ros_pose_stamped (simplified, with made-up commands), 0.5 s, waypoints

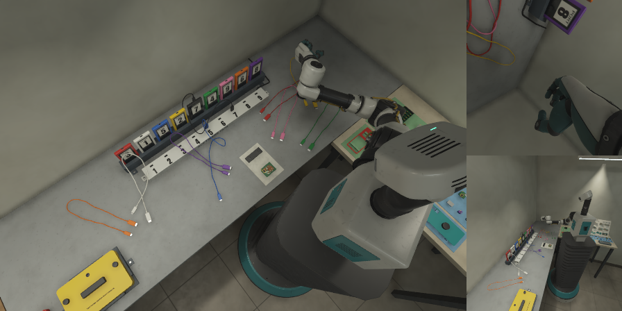R 376 -597 240, -15 -96 -22, 94 -7 -35, 16, tips 17 25 106, 17 69 107, 6 43 74, -10 40 66, -22 39 60. Base. Camera 195 289 1143, 20 -32 -93, -83 -55 1
pose: {position: {x: 0.3759, y: -0.5970, z: 0.2396}, orientation: {x: 0.492, y: 0.606, z: -0.540, w: 0.314}}
gripper: {position: 0.0163}
thumb: {thumb_x: 0.0168, thumb_y: 0.0250, thumb_z: 0.1062}
index: {index_x: 0.0174, index_y: 0.0693, index_z: 0.1073}
middle: {middle_x: 0.0062, middle_y: 0.0433, middle_z: 0.0739}
ring: {ring_x: -0.0097, ring_y: 0.0400, ring_z: 0.0661}
little: {little_x: -0.0215, little_y: 0.0392, little_z: 0.0598}
base: {forward: 0.0000, left: 0.0000, turn_left: 0.000}

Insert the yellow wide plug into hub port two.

pose: {position: {x: 0.3766, y: -0.5962, z: 0.2398}, orientation: {x: 0.491, y: 0.606, z: -0.541, w: 0.314}}
thumb: {thumb_x: 0.0169, thumb_y: 0.0252, thumb_z: 0.1062}
index: {index_x: 0.0174, index_y: 0.0695, index_z: 0.1071}
middle: {middle_x: 0.0067, middle_y: 0.0432, middle_z: 0.0738}
ring: {ring_x: -0.0098, ring_y: 0.0401, ring_z: 0.0655}
little: {little_x: -0.0213, little_y: 0.0393, little_z: 0.0599}
base: {forward: -0.0028, left: -0.0040, turn_left: -0.049}
